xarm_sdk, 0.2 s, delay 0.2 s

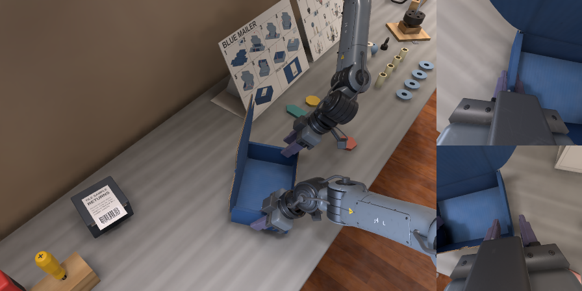R 279 -98 875, 50 -1 -87, -3 -100 -1, 42. L 327 140 814, 54 1 -84, 1 -100 0, 13. Base. Camera 321 584 1625, 16 -64 -75, -97 -24 -1
right.set_servo_cartesian([279.3, -97.9, 874.6, -179.4, -29.9, -2.1])
right.set_gripper_position(380)
left.set_servo_cartesian([327.4, 140.2, 814.3, -179.8, -32.5, 0.6])
left.set_gripper_position(120)
base.move(0.0, 0.0, 0.0)

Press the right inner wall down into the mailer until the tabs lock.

right.set_servo_cartesian([294.6, -146.8, 905.2, -177.8, -21.6, -10.7])
right.set_gripper_position(633)
left.set_servo_cartesian([328.5, 131.3, 813.2, -179.5, -33.1, 0.3])
left.set_gripper_position(78)
base.move(0.1, 0.0, 0.0)
